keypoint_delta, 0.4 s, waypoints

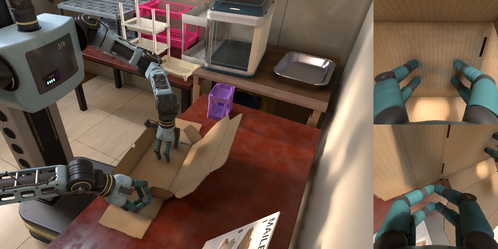R -114 674 506, 62 73 28, 24 -52 82, 0, tips 19 -8 129, 19 5 128, -19 6 128, -19 -7 129. L -58 725 767, 0 100 0, 35 0 94, 60, tips 18 38 131, 19 -38 131, -19 -38 131, -19 38 131. Base. Camera 1352, 1 61 79, 100 -2 0

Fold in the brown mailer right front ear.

R459490496501499500501499500t500521487i500471478m500471478r500530478 L500508501494500486504500514t499497500i500504500m500499500r500500500 B500500500
